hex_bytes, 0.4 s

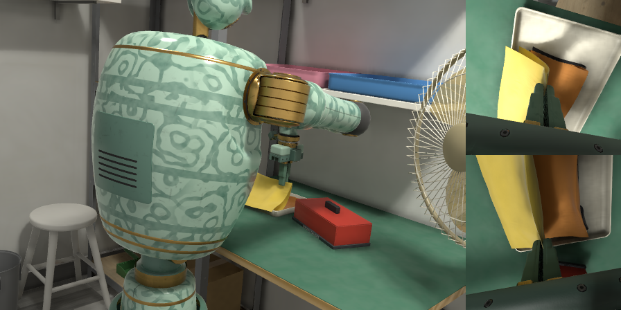R 196 420 1518, -1 100 1, 72 0 70, 3. L 70 420 1655, 1 100 -1, 73 0 69, 3. Base. Camera 519, 2 22 97, 100 -8 0

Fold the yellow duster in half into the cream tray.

7F59558B1800800800F387FA94B8AF800800800F28800800800
